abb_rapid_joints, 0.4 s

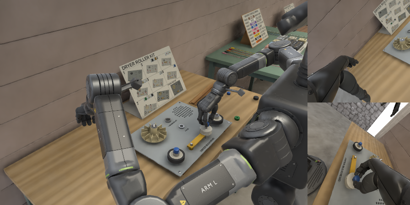R joints 86 60 -103 127 83 -41 -9, 332 -125 99, 0 0 -100, 28 96 0, 14, tips 15 32 125, 24 60 125, 6 61 125, -10 43 56, -22 42 51. L joints 59 73 -28 108 81 -86 14, 438 380 305, 0 0 -100, -97 25 0, 96, tips 15 12 123, 21 -106 124, 4 -106 125, -13 -107 122, -28 -104 102. Torso joints 358. Base. Camera -80 734 774, 55 -65 -52, -76 -65 -1
T_ROB_R: MoveAbsJ [85.6,60.2,-102.6,126.9,83.4,-41.2,-8.6], vmax, fine, tool0;
T_ROB_R: g_MoveTo 13.9;
T_ROB_R: Set_thumb [15.4,31.7,124.5];
T_ROB_R: Set_index [24.2,60.2,125.4];
T_ROB_R: Set_middle [5.9,60.9,125.4];
T_ROB_R: Set_ring [-10.3,43.1,56.0];
T_ROB_R: Set_little [-21.9,41.7,50.6];
T_ROB_L: MoveAbsJ [58.5,73.0,-28.2,108.4,81.3,-86.4,14.0], vmax, fine, tool0;
T_ROB_L: g_MoveTo 96.0;
T_ROB_L: Set_thumb [15.1,12.0,123.1];
T_ROB_L: Set_index [21.1,-105.7,124.2];
T_ROB_L: Set_middle [4.0,-106.2,125.3];
T_ROB_L: Set_ring [-12.5,-106.9,121.5];
T_ROB_L: Set_little [-28.1,-104.4,102.2];
Set_torso [357.9];
Set_base [0.0,0.0,0.0];

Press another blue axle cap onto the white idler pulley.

T_ROB_R: MoveAbsJ [84.9,60.8,-102.7,127.3,82.1,-39.7,-8.8], vmax, fine, tool0;
T_ROB_R: g_MoveTo 0.1;
T_ROB_R: Set_thumb [17.4,47.7,119.9];
T_ROB_R: Set_index [22.5,51.4,122.4];
T_ROB_R: Set_middle [6.3,54.1,122.7];
T_ROB_R: Set_ring [-10.6,42.6,55.5];
T_ROB_R: Set_little [-21.5,41.6,50.6];
Set_base [0.2,-0.1,0.0];
